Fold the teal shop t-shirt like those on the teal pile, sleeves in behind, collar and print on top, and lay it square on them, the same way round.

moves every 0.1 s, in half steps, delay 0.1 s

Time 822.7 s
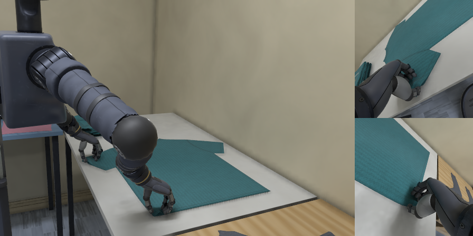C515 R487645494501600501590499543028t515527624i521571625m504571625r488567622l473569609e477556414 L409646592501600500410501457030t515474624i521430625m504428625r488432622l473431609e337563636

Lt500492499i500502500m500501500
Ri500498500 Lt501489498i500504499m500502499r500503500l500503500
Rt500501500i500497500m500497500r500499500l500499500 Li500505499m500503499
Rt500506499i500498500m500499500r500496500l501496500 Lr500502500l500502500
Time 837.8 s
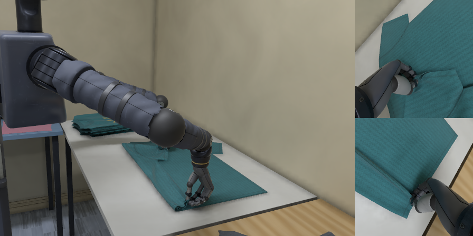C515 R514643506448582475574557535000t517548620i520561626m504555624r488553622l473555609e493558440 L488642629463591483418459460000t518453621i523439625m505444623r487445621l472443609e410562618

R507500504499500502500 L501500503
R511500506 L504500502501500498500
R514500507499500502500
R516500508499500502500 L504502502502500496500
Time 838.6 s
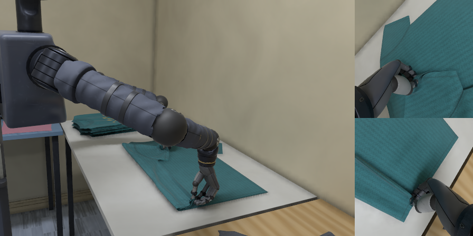C515 R519643509446580474572560534000t517548620i520561626m504555624r488553622l473555609e494559445 L490642630466593484416462460000t518453621i523439625m505444623r487445621l472443609e410563618

R515500506499498502500 L504500502
R513500505 L504500502501500498500
R509500505499500502500
R505500503 L500500500501500498500
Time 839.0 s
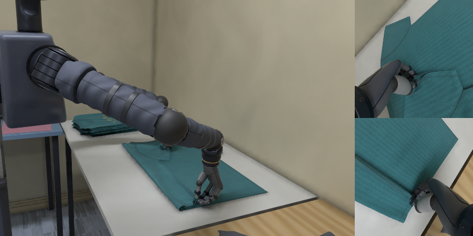C515 R522643510445579473571561534000t517548620i520561626m504555624r488553622l473555609e495560448 L490642630467593485416463460000t518453621i523439625m505444623r487445621l472443609e410563618

L500500500
hold
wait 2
R502498501502500496500t502518490i500483493m501496498r500502500l500501500 L502498501502500496500t501482490i497516494m500502499r500498500l500498500
R504496502503500495500t500500498i501495497m501505500r500509501l499509501 L504496502501500494500t499499499i498504498m500494501r500491501l499491501
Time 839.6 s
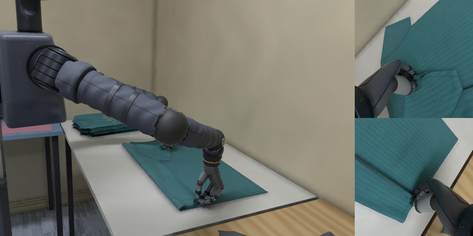C515 R522643510444579473571562534000t517548620i520561626m504555624r488553622l473555609e495560449 L491642630467593485416464460000t518453621i523439625m505444623r487445621l472443609e410563618

R505494503504500493500t499478503i501509499m500514501r500520501l499516501 L505496503501500494500t498521503i499491500m499485502r500487500l499488501
R505494503504500493500t498470504i501514500m500514501r500516500l500515500 L505496503504500493500t499529504i500486500m500485502r500484500l500487500
R505494503504500493500t498472504i500515501m500515501 L505496503504500493500t499527503i500485500m500487501r500488500l501490500
R505494503504500493500t499487502i500507501m500508501r500506499l501508499 L505498503504500493500t499513501i500493500l501492499
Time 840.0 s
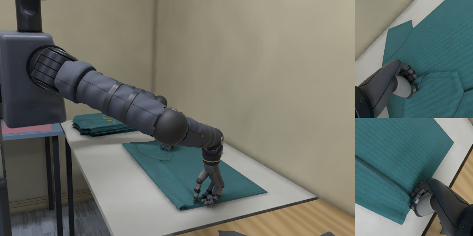C515 R524642511448582475574557535022t516531623i521568625m504567624r488570622l472570610e495559447 L492642631472595487414469459023t516469623i521431625m504431625r487432622l472431610e409563620

R505494503502500492500t500497500i500502500 L506498501504500493500t500503500m500497500
R505496503502500492500 L505496503504500493500
R505496503504500493500l500501500 L505496503501500494500l500499500
R505496503504500493500 L505496503501500494500
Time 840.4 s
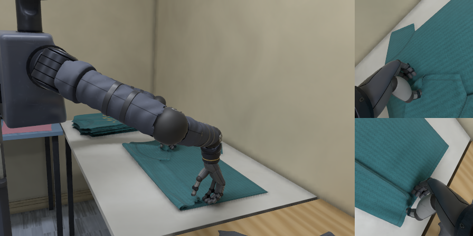C515 R525641511453585477577552537042t515519624i521575625m504575625r488575621l473578609e494558446 L493641631477597489413474458042t515482624i521424625m504425625r487425622l473423609e407563621

R505494503504500493500e500490491 L505496503504500493500
R505494503504500493500 L505496503504500493500e494494508
R504494502504500493500 L505496503504500493500e496494507
R505494503505500491500 L505494503504500493500
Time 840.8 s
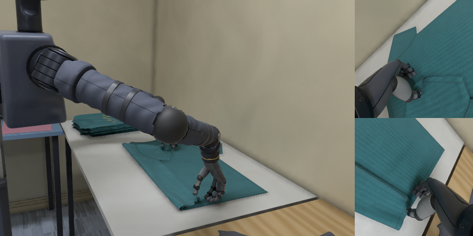C515 R526640512457588479580547538041t515519624i521575625m504575625r488575621l472578609e494557444 L495641632481598491412479458042t515481624i521424625m504425625r487425622l472423609e406563622

R510490503506500488500 L506492501505500491500
R513484505507500486500 L509488505504500488500
R516476508509500482500 L511480506506500485500
R518470509509500478500 L512474506506500483500
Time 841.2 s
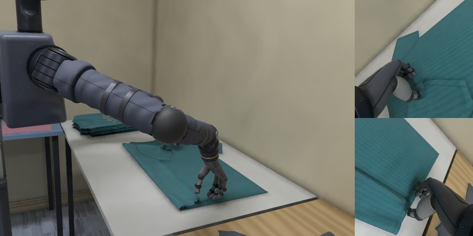C515 R529638513465592483583539540041t515519624i521575625m504575625r488575621l472578609e494556441 L497639633488599494411487457042t515481624i521424625m504425625r487425622l472423609e404562624

R520464510511500474500 L512466506507500486500
R522460509513500475500 L515460506506500488500
R522456509512500477500 L515454506
R520454508511500479500 L514452507502500496500
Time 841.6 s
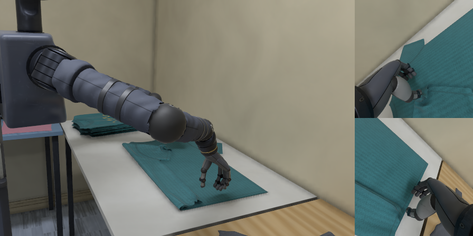C515 R534631515482598491588520542041t515519624i521575625m504575625r488575621l472578609e493554437 L500632634499600499410498457042t515481624i521424625m504425625r487425622l472423609e401560627

R520452510509500482500 L512448506
R517454506506500483500 L509450505e504470509
R514458507505500487500 L507452504
R511464506505500491500 L505460503
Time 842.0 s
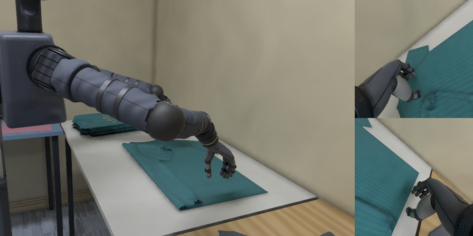C515 R538621517496600498590505543041t515519624i521575625m504575625r488575621l472578609e492552433 L503621636500600500410500457042t515481624i521424625m504425625r487425622l472423609e401556628

R505480503 L502478501
R502494501501500498500
R500500500
hold
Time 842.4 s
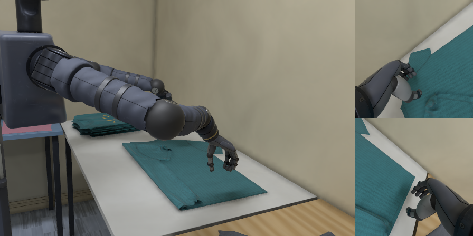C515 R540616518500600500590500543041t515519624i521575625m504575625r488575621l472578609e492551432 L503616636500600500410500457042t515481624i521424625m504425625r487425622l472423609e402553629

B501500499
B509500495
B524500486
L505502503 B539499477
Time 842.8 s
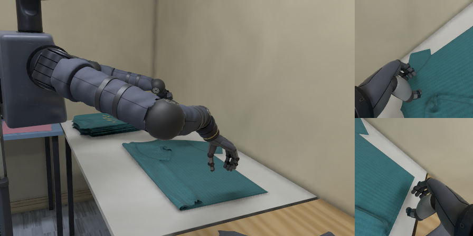C515 R541615518501600500591499542041t515519624i521575625m504575625r488575621l472578609e492551433 L506615636501600500409501458042t515481624i521424625m504425625r487425622l472423609e403553630

L512508504 B547499472
R511508501 L512508502 B547499473
B538499478
R493494496 B523500486
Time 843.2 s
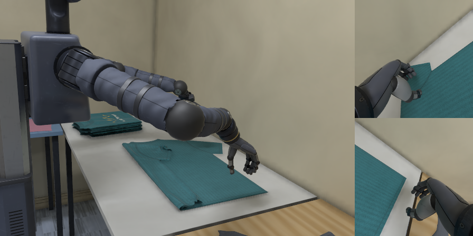C515 R560617515500600500594501535041t515519624i521575625m504575625r488575621l472578609e502551433 L534617636500600499406499465042t515481624i521424625m504425625r487425622l472423609e428553637

L486490497
R484490496
hold
hold
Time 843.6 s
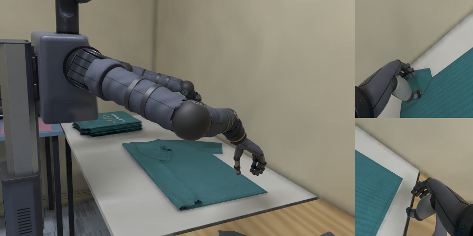C515 R562616514500600500594500534041t515519624i521575625m504575625r488575621l472578609e505550433 L537616635500600500406500466042t515481624i521424625m504425625r487425622l472423609e435553639

hold
hold
hold
hold
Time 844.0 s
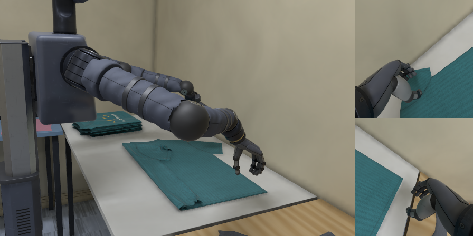C515 R563617514500600500594500534041t515519624i521575625m504575625r488575621l472578609e505551434 L538617635500600500406500466042t515481624i521424625m504425625r487425622l472423609e435553638

hold
hold
B501500500
B508500498
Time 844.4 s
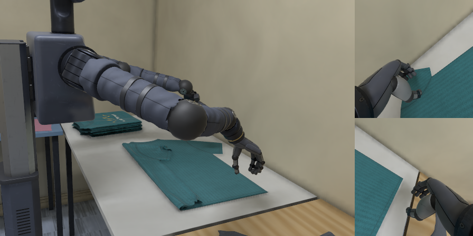C515 R562616514500600500594500534041t515519624i521575625m504575625r488575621l472578609e505551434 L537616635500600500406500466042t515481624i521424625m504425625r487425622l472423609e435553638

B523500495
B538500491
B547499487
B547499487
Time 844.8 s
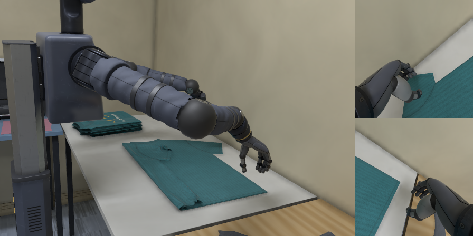C515 R571615516501600500595499533041t515519624i521575625m504575625r488575621l472578609e512551436 L548615638501600500405501468042t515481624i521424625m504425625r487425622l472423609e444553642

B540499490
B525500495
hold
hold
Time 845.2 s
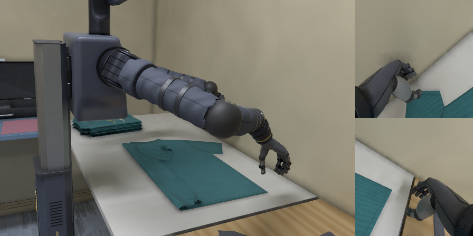C515 R587617519499600500595501530041t515519624i521575625m504575625r488576621l472578609e524551440 L567618641499600499404499470042t515481624i521424625m504425625r487425622l472423609e463553648

hold
hold
hold
hold
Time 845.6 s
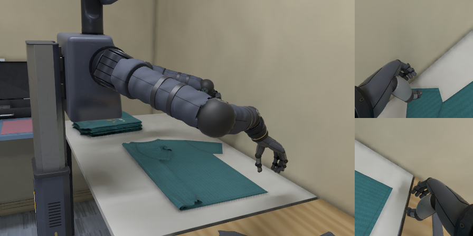C515 R583615517501600500595499530041t515519624i521575625m504575625r488575621l472578609e524551440 L563615639501600500405501470042t515481624i521424625m504425625r487425622l472423609e463553648

hold
hold
hold
hold
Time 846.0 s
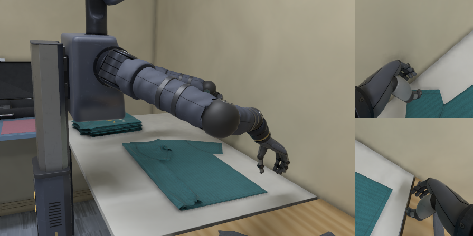C515 R584616519500600500595500530041t515519624i521575625m504575625r488575621l472578609e524551440 L565616640500600500405500470042t515481624i521424625m504425625r487425622l472423609e463553648

R502506510500498500500 L499506511500498500500
R501510523500494500500 L495510522500494500500
R498512530500492500500 L492512529500492500500
R495512531500492500500 L487512529500492500500
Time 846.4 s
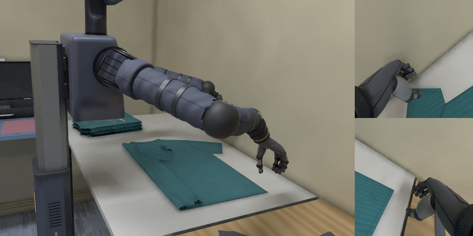C515 R584617521500600500595500533041t515519624i521575625m504575625r488575621l472578609e525551442 L564617643500600500405500468042t515481624i521424625m504425625r487425622l472423609e462553649

R497518532500492500500 L486516531500492500500
R499522533500492500500 L489522535500492500500
R498528535500492500500 L491528536500492500500
R499530533500494500500 L489530535500492500500
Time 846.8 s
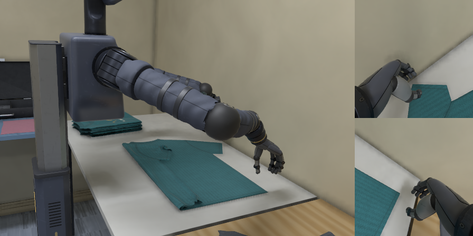C515 R584621528500600500592500538041t515519624i521575625m504575625r488575621l472578609e527554447 L561621650500600500407500462042t515481624i521424625m504425625r487425622l472423609e460555649

R498534530500494500500 L490532533500494500500
R498536526500494500500 L491536531500496500500
R498538521 L493538526500496500500
R500536518500498500500 L495540522
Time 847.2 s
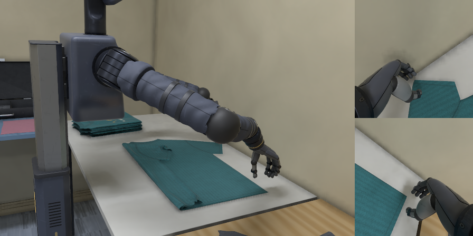C515 R583629534500600500591500542041t515519624i521575625m504575625r488576621l472578609e528559452 L559629657500600500409500458042t515481624i521424625m504425625r487425622l472423609e459558649

R500538513 L497538519
R499538511e501514516 L496538516
R499538506e500514513 L496540512
R500538504e498516512 L499538511
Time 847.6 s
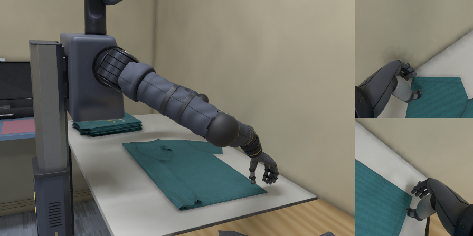C515 R583637537500600500590501543041t515519624i521575625m504575625r488575621l472578609e529562457 L558637661500600499409500458042t515481624i521424625m504425625r487425622l472423609e460562646

R498536504e496516512 L500536509
R499528502 L502530505
R500516500 L501516503
hold
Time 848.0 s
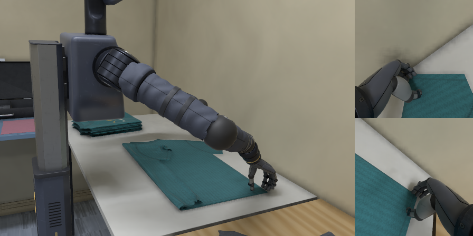C515 R583644538500600500590501543041t515519624i521575625m504575625r488575621l472578609e528566459 L558644662500600499409500458042t515481624i521424625m504425625r487425622l472423609e462565642

hold
hold
R500500500 L500502500
R500502500 L500504500
R500506500 L500506500
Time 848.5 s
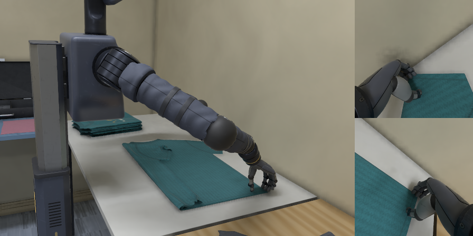C515 R583644538500600500590500543041t515519624i521575625m504575625r488575621l472578609e528566459 L558644663500600500409500458042t515481624i521424625m504425625r487425622l472423609e462566642

R500506500 L500506500
R500506500 L498506499
R500506500 L498506499
R500506500 L500506500i500501500
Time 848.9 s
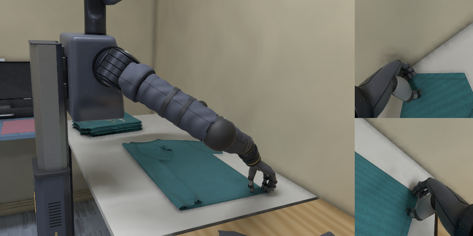C515 R583645538500600500590500543041t515519624i521575625m504575625r488575621l472578609e528567460 L558645662500600500409500458042t515481624i521424625m504425625r487425622l472423609e463566641

Rm500501500
R500508500 L500506500
L500508500
Rt500500501
hold
Rm500501501
Lm499500501
